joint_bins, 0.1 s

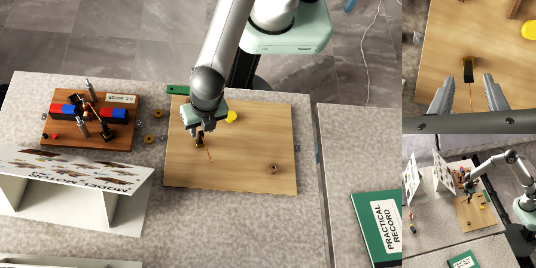R joints 38 30 9 103 -6 47 -43, 481 -259 94, 1 1 -100, -29 96 0, 39. Torso joints 486. Base. Camera 894 -334 923, -43 8 -90, 5 100 6

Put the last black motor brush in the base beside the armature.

128 131 128 129 128 125 128 91 128 128 128 128
